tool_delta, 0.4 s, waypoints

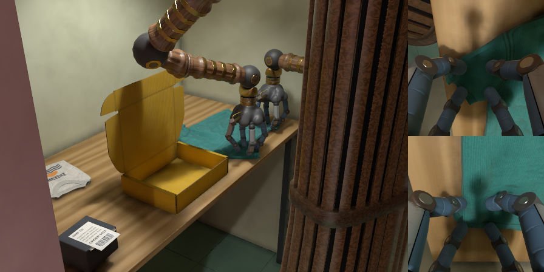R 280 803 1797, 0 100 0, -18 0 98, 46, tips 0 -33 179, 33 0 179, 0 33 179, -33 0 179. L 156 793 1549, 0 100 0, -98 0 -18, 48, tips 0 34 179, 33 0 179, 0 -34 179, -33 0 179. Base. Camera 829, 0 43 90, 100 1 0

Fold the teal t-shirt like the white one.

R500500506500500500501t500500500i500500500m500500500r500500500 L500499517500500500501t500500500i500500500m500500500r500500500 B500500500
